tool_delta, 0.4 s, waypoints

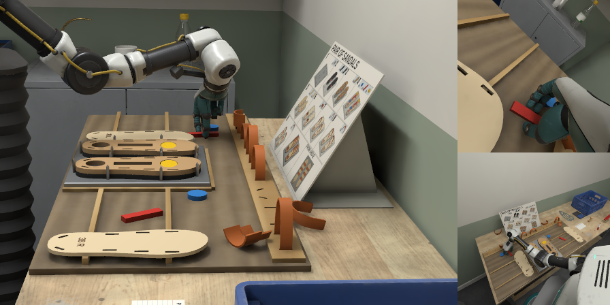R -50 498 1850, 0 100 1, -24 -1 97, 24, tips 15 27 124, 24 67 125, 6 66 125, -10 40 66, -22 39 59. Base. Camera 525, 1 29 96, 100 -3 0

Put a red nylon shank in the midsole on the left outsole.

R501500502500500500480t501505500i500495500m500496500r500500500l500500500 B500500500
